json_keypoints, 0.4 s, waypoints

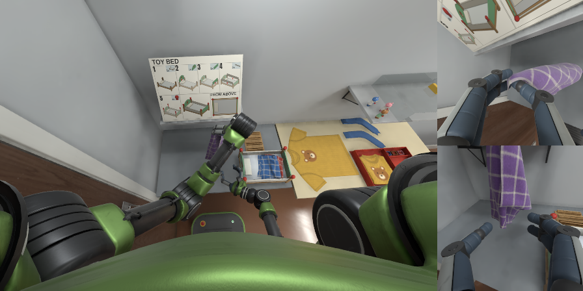R 386 -79 217, 90 33 -28, 34 -94 1, 59, tips 0 -39 146, 12 37 147, -12 37 147. L 524 -17 406, 45 65 -61, 1 -69 -73, 0, tips 0 5 146, 12 -4 147, -12 -5 147. Base. Camera 97 -5 1063, 47 -3 -88, -6 -100 0
{"right": {"points": [278.0, -118.3, 250.8, 372.5, -41.7, 216.6, 399.8, -115.9, 217.0], "thumb": [0.0, -39.0, 145.5], "index": [11.5, 37.1, 146.6], "middle": [-11.5, 37.1, 146.5]}, "left": {"points": [470.0, -95.4, 479.3, 524.1, -24.1, 398.8, 524.0, -10.4, 413.4], "thumb": [0.0, 4.7, 145.8], "index": [11.5, -4.3, 147.5], "middle": [-11.5, -5.1, 146.6]}, "base": [0.0, 0.0, 0.000]}

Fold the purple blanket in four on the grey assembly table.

{"right": {"points": [278.1, -118.3, 250.8, 372.5, -41.6, 216.6, 399.8, -116.1, 217.0], "thumb": [0.0, -39.0, 145.9], "index": [11.5, 37.4, 146.6], "middle": [-11.5, 36.9, 146.5]}, "left": {"points": [470.0, -95.5, 479.4, 524.1, -24.1, 398.9, 524.0, -10.4, 413.5], "thumb": [0.0, -13.3, 136.7], "index": [11.5, 11.1, 139.7], "middle": [-11.5, 7.8, 140.6]}}
